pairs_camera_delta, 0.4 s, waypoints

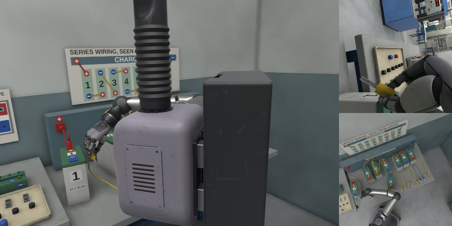R -271 142 829, -36 89 28, -45 9 -89, 4, tips 14 26 104, 13 48 105, 5 38 53, -8 36 47. Base. Camera 503, -4 -97 -22

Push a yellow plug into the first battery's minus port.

position x=-54 y=-37 z=-13 rotation rx=+17.8 ry=-3.5 rz=+21.4 grip=-4 thumb thumb_x=+2 thumb_y=+21 thumb_z=-8 index index_x=+4 index_y=-21 index_z=-10 middle middle_x=+0 middle_y=+0 middle_z=+0 ring ring_x=+0 ring_y=-1 ring_z=+0 | base forward=+0 left=+0 turn_left=+0.0
